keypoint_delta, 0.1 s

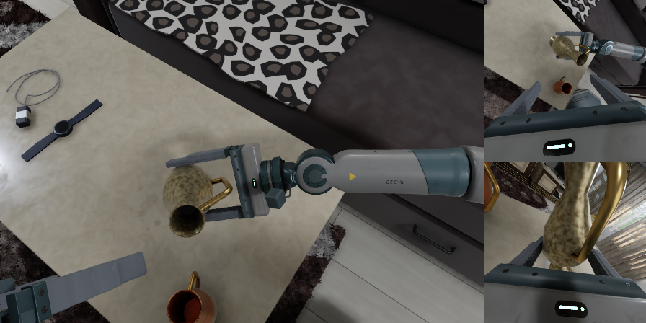R -132 595 241, -96 26 -3, -19 -62 76, 100. L -185 395 53, 38 84 39, 89 -45 11, 128. Camera 1206, -2 89 45, 100 2 0

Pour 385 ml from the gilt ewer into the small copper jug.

R483510466492498531503483490 L501508500504488507509498510
